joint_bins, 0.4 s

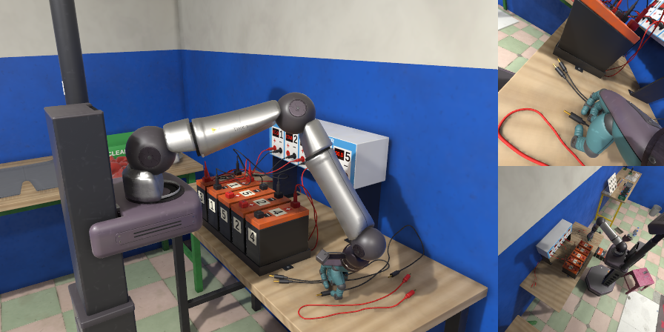R joints 23 78 -26 77 -114 -70 25, 448 -210 825, -7 2 -100, 26 97 0, 12, tips 18 28 106, 17 66 108, 6 44 74, -10 41 66, -21 39 59. Torso joints 829. Base. Camera -216 -892 1502, 49 81 -32, 85 -53 -2

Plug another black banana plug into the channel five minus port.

128 129 128 127 128 128 128 28 129 130 128 129 126 128 128 128 128 128 128 128 128 128 128 128 128 128 128
